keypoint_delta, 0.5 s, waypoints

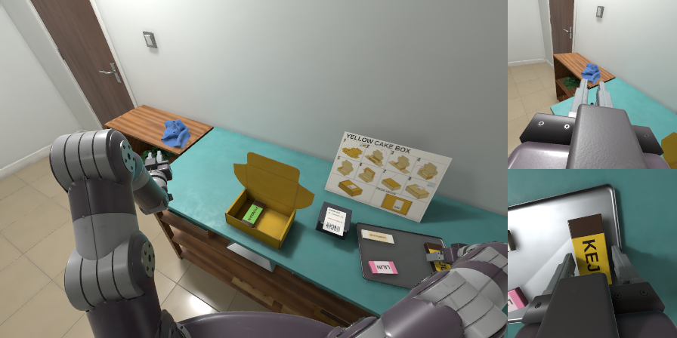R 700 797 341, 8 94 34, 97 0 -23, 68. L -345 484 570, -32 9 94, 95 0 32, 19. Base. Camera 1626, 0 69 72, 100 0 0

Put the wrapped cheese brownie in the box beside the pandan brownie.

R499500500523501496480500506 L500500500 B500500500
